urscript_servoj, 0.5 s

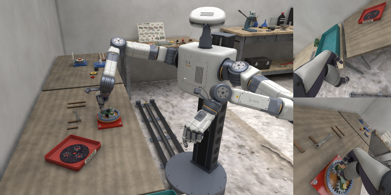R joints 106 40 -123 92 -95 101 -28, 544 -332 89, 0 0 -100, -23 -97 0, 8, tips 15 30 124, 15 63 126, 7 44 75, -10 40 66, -21 39 60. L joints 64 72 -55 126 65 -75 43, 495 276 163, 0 0 -100, -99 17 0, 32, tips 15 -14 124, 15 -79 126, 6 -43 74, -9 -40 66, -21 -39 60. Torso joints 613. Base. Camera 1109 682 705, -61 -67 -44, -74 67 -1
servoj([1.8550, 0.6965, -2.1388, 1.6109, -1.6621, 1.7562, -0.4950]) # right
rq_move(233) # right
set_thumb([0.015, 0.030, 0.124]) # right
set_index([0.015, 0.063, 0.126]) # right
set_middle([0.007, 0.044, 0.075]) # right
set_ring([-0.010, 0.040, 0.066]) # right
set_little([-0.021, 0.039, 0.060]) # right
servoj([1.1111, 1.2491, -0.9645, 2.1970, 1.1263, -1.3014, 0.7422]) # left
rq_move(170) # left
set_thumb([0.015, -0.014, 0.124]) # left
set_index([0.015, -0.079, 0.126]) # left
set_middle([0.006, -0.043, 0.074]) # left
set_ring([-0.009, -0.040, 0.066]) # left
set_little([-0.021, -0.039, 0.060]) # left
set_torso([0.613])
set_base([0.000, 0.000, 0.0000])

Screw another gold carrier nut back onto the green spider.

servoj([1.9236, 1.0329, -2.1627, 2.0025, -2.1942, 1.2983, -1.3813]) # right
rq_move(234) # right
set_index([0.015, 0.064, 0.126]) # right
set_middle([0.006, 0.044, 0.074]) # right
set_ring([-0.010, 0.041, 0.065]) # right
servoj([1.1125, 1.2477, -0.9643, 2.1971, 1.1263, -1.3039, 0.7426]) # left
set_thumb([0.015, -0.014, 0.125]) # left
set_ring([-0.010, -0.040, 0.066]) # left
set_base([0.000, 0.000, -0.0001])
